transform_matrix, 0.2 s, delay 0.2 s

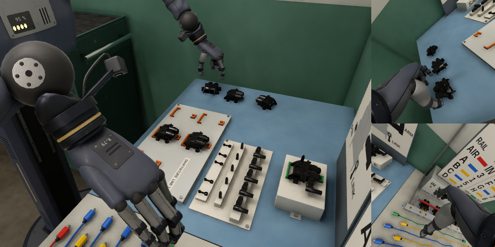R 578 -208 223, 0 0 -100, 100 0 0, 96, tips 15 -12 123, 21 106 124, 4 106 125, -13 107 122, -28 104 102. L 338 539 62, 0 -1 -100, -99 -12 0, 49, tips 15 -4 124, 14 -91 126, 6 -44 74, -10 -40 66, -21 -39 60. Base. Camera 760 -386 552, -41 70 -59, 87 50 -2
right matrix: 0.000 1.000 -0.001 0.578 1.000 0.000 0.000 -0.208 0.000 -0.001 -1.000 0.223; gripper: 0.096; thumb: 0.015 -0.012 0.123; index: 0.021 0.106 0.124; middle: 0.004 0.106 0.125; ring: -0.013 0.107 0.122; little: -0.028 0.104 0.102
left matrix: 0.121 -0.993 0.003 0.338 -0.993 -0.121 -0.006 0.539 0.007 -0.002 -1.000 0.062; gripper: 0.049; thumb: 0.015 -0.004 0.124; index: 0.014 -0.091 0.126; middle: 0.006 -0.044 0.074; ring: -0.010 -0.040 0.066; little: -0.021 -0.039 0.060
base: 0.000 0.000 0.000

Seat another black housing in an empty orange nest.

left matrix: 0.137 -0.991 0.002 0.338 -0.991 -0.137 -0.001 0.542 0.001 -0.002 -1.000 0.062; gripper: 0.048; little: -0.021 -0.039 0.059
